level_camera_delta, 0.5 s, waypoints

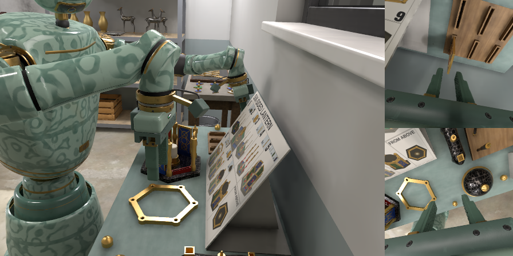R -59 294 516, 1 100 0, -18 0 -98, 52. L 202 364 1019, 29 96 -1, 3 0 100, 25. Base. Camera 516, 1 38 93, 100 -3 0

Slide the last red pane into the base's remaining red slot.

R500500500 L502555500501499500500 B500500500
